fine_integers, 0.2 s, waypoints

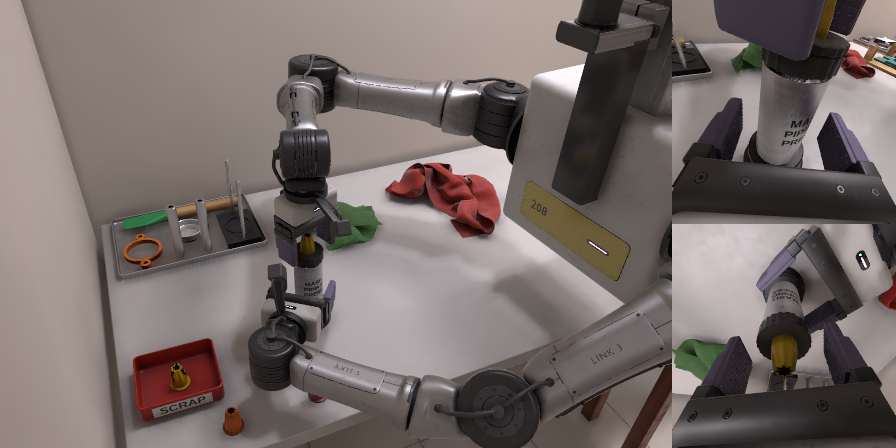R 453 -216 170, 0 0 -100, 96 29 0, 75. L 462 -205 82, -67 -74 -7, -74 67 0, 79. Base. Camera 756 454 742, -38 -72 -58, -88 47 1
45327,-21633,16972,18745,25197,68,7539,46244,-20548,8247,6802,-15358,6345,7857,0,0,0

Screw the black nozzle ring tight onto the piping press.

44048,-21697,22454,16588,25085,1313,7539,50529,-15982,14061,7197,-16248,6117,8020,7,18,3
